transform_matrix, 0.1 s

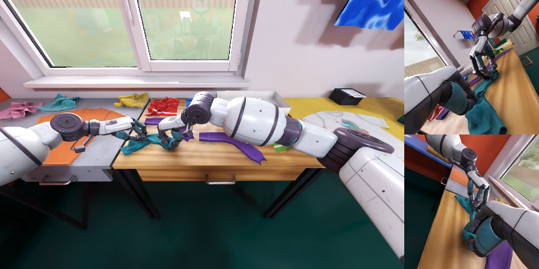R 693 143 785, 5 12 -99, 38 91 13, 15, tips 22 41 151, 29 75 153, 6 78 153. L 729 285 783, 26 -42 -87, -44 75 -49, 0, tips 19 -54 152, 31 -64 155, 6 -65 153. Base. Head 0 42. Camera 264 0 1223, 74 0 -67, 0 -100 0
right matrix: -0.922 0.384 0.048 0.693 0.387 0.914 0.124 0.143 0.004 0.133 -0.991 0.785; gripper: 0.015; thumb: 0.022 0.041 0.151; index: 0.029 0.075 0.153; middle: 0.006 0.078 0.153
left matrix: -0.860 -0.439 0.260 0.729 -0.510 0.752 -0.417 0.285 -0.012 -0.491 -0.871 0.783; gripper: 0.000; thumb: 0.019 -0.054 0.152; index: 0.031 -0.064 0.155; middle: 0.006 -0.065 0.153
base: 0.000 0.000 0.000
head: 0.001 0.732

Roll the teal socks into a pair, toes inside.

right matrix: -0.922 0.383 0.054 0.694 0.387 0.912 0.134 0.141 0.002 0.145 -0.989 0.784; gripper: 0.010; thumb: 0.023 0.044 0.150; index: 0.029 0.073 0.152; middle: 0.006 0.076 0.153
left matrix: -0.861 -0.439 0.257 0.729 -0.509 0.753 -0.417 0.285 -0.011 -0.490 -0.872 0.780; thumb: 0.023 -0.063 0.149; index: 0.029 -0.053 0.151; middle: 0.006 -0.063 0.152
